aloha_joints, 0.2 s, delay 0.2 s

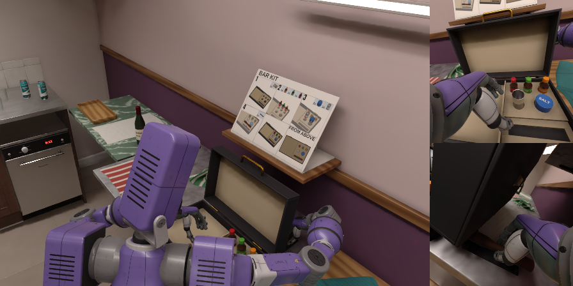R joints 75 60 -41 54 116 -79 -68, 524 -414 29, -6 26 -96, 63 76 17, 13, tips 16 31 124, 21 59 126, 4 59 125, -13 59 121. L joints 89 27 -63 131 49 -82 76, 394 -82 144, -15 -38 -91, -92 39 -1, 60, tips 15 -9 125, 22 -84 126, 3 -84 125, -13 -85 122. Torso joints 411. Base. Camera -599 -277 1077, 87 12 -48, 13 -99 0
[1.556, 0.465, -1.104, 2.286, 0.853, -1.436, 1.323, 0.62, 0.015, -0.009, 0.125, 0.022, -0.084, 0.126, 0.003, -0.084, 0.125, -0.013, -0.085, 0.122, 1.314, 1.056, -0.719, 0.940, 2.029, -1.372, -1.190, 0.14, 0.016, 0.031, 0.124, 0.021, 0.059, 0.126, 0.004, 0.059, 0.125, -0.013, 0.059, 0.121, 0.411, 0.000, 0.000, 0.000]

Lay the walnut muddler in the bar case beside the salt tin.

[1.556, 0.465, -1.105, 2.287, 0.853, -1.436, 1.323, 0.62, 0.015, -0.008, 0.125, 0.021, -0.084, 0.126, 0.003, -0.084, 0.125, -0.013, -0.085, 0.122, 1.500, 0.972, -0.741, 0.674, 1.944, -1.509, -1.267, 0.00, 0.017, 0.053, 0.116, 0.020, 0.045, 0.121, 0.004, 0.053, 0.123, -0.013, 0.058, 0.120, 0.411, 0.000, 0.000, 0.000]
